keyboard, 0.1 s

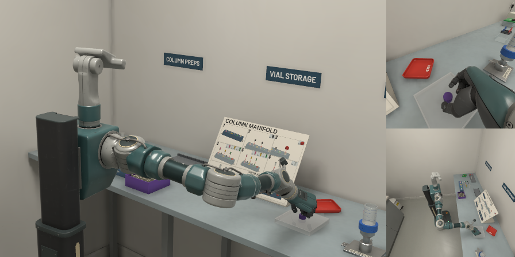R 419 741 1613, 10 83 55, 98 0 -17, 23, tips 15 20 125, 15 74 126, 6 43 74, -10 40 66, -22 39 60. Base. Camera 1633, 1 27 96, 100 -3 0

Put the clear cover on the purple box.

> f6 w1
